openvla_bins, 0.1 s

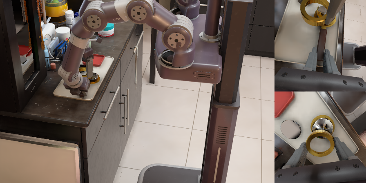R -240 -92 2043, -1 82 58, 72 40 -56, 75. L -236 0 1971, 13 34 93, 97 14 -18, 21. Base. Camera 1164, 2 -82 -58

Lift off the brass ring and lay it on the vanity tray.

118 133 126 130 138 135 175 128 128 128 128 128 128 0 128 128 128
